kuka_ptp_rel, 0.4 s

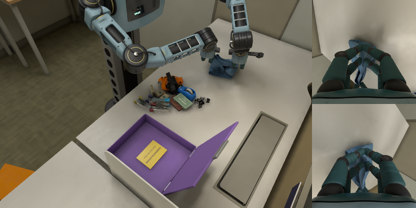R joints 62 4 -75 81 -96 68 133, 394 179 863, -20 56 -80, -36 72 60, 0, tips 19 -4 131, 19 6 133, -19 9 132, -19 -7 132. L joints 89 22 -104 70 -101 103 -17, 533 230 870, -11 51 -85, 40 -76 -51, 0, tips 19 3 131, 19 -7 132, -19 -9 132, -19 7 130. Torso joints 653. Base. Camera 868 -633 1563, -47 44 -77, 69 73 0

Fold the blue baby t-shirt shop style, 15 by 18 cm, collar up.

R: PTP_REL {A1 -4.39, A2 3.10, A3 0.55, A4 -1.49, A5 1.87, A6 -2.99, A7 -6.18}
L: PTP_REL {A1 -4.83, A2 -10.52, A3 -2.59, A4 -14.85, A5 -1.72, A6 -0.63, A7 -2.87}
